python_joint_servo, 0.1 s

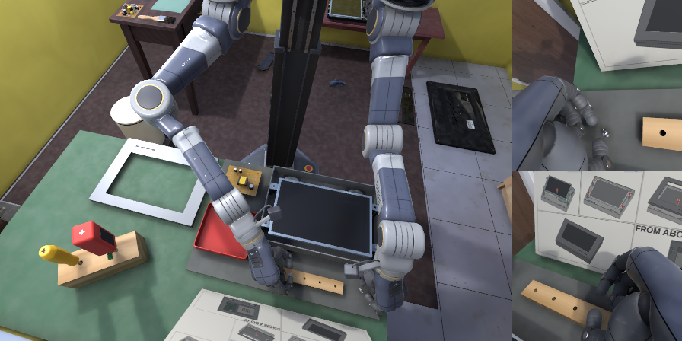R joints 26 72 -105 63 90 -14 47, 644 1 895, -1 70 -71, 100 2 0, 7, tips 17 31 106, 18 63 108, 7 43 74, -10 40 66, -21 39 59. L joints 3 53 -14 48 0 -80 33, 663 187 867, -21 -12 -97, -88 -40 24, 8, tips 18 -31 107, 18 -63 108, 6 -44 74, -10 -40 66, -22 -39 60. Torso joints 601. Base. Camera 760 -86 1576, -52 -3 -86, -8 100 1
right.servo_j([0.461, 1.261, -1.827, 1.100, 1.571, -0.249, 0.821])
right.gripper.move(0.007)
right.move_thumb(0.017, 0.031, 0.106)
right.move_index(0.018, 0.063, 0.108)
right.move_middle(0.007, 0.043, 0.074)
right.move_ring(-0.010, 0.040, 0.066)
right.move_little(-0.021, 0.039, 0.059)
left.servo_j([0.046, 0.924, -0.249, 0.834, 0.002, -1.388, 0.581])
left.gripper.move(0.008)
left.move_thumb(0.018, -0.031, 0.107)
left.move_index(0.018, -0.063, 0.108)
left.move_middle(0.006, -0.044, 0.074)
left.move_ring(-0.010, -0.040, 0.066)
left.move_little(-0.022, -0.039, 0.060)
torso.move(0.601)
base.move(0.000, 0.000, 0.000)

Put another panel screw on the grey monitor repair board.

right.servo_j([0.486, 1.371, -1.892, 1.212, 1.388, -0.266, 1.105])
right.gripper.move(0.008)
right.move_index(0.018, 0.062, 0.108)
right.move_middle(0.007, 0.043, 0.073)
right.move_little(-0.021, 0.038, 0.059)
left.servo_j([0.076, 0.890, -0.252, 0.885, 0.071, -1.342, 0.410])
left.move_index(0.017, -0.063, 0.108)
left.move_little(-0.021, -0.039, 0.059)
